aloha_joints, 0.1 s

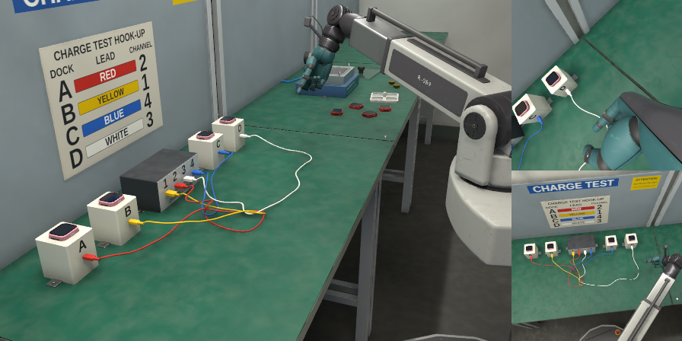R joints 56 103 143 30 -98 44, 505 -422 203, 35 76 -54, 26 -64 -73, 8, tips 15 28 122, 15 67 123, 6 36 87, -8 31 78, -18 32 70. Torso joints 568. Base. Camera 392 1086 590, 15 -90 -40, -99 -15 -3
[0.972, 1.794, 0.143, 0.516, -1.706, 0.761, 0.09, 0.015, 0.028, 0.122, 0.015, 0.067, 0.123, 0.006, 0.036, 0.087, -0.008, 0.031, 0.078, -0.018, 0.032, 0.070, 0.568, 0.000, 0.000, 0.000]

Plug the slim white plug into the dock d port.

[0.969, 1.819, 0.137, 0.481, -1.711, 0.714, 0.09, 0.014, 0.028, 0.122, 0.015, 0.068, 0.123, 0.006, 0.036, 0.087, -0.008, 0.031, 0.078, -0.018, 0.032, 0.071, 0.568, 0.000, 0.000, 0.000]
